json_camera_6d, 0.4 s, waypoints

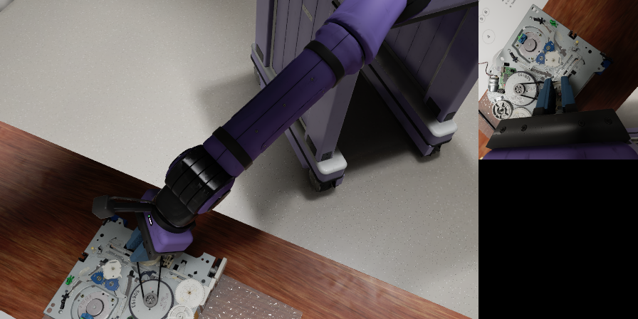R -158 144 718, -55 62 56, -37 -78 51, 13. Camera 780, 0 -55 -84
{"arm": {"position": [-0.158, 0.144, 0.718], "rotation": [-0.751, -0.072, -0.656, -0.366, -0.782, 0.505], "gripper": 0.013}}

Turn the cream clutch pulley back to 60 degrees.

{"arm": {"position": [-0.158, 0.145, 0.717], "rotation": [-0.675, 0.063, -0.736, -0.556, -0.699, 0.450], "gripper": 0.010}}
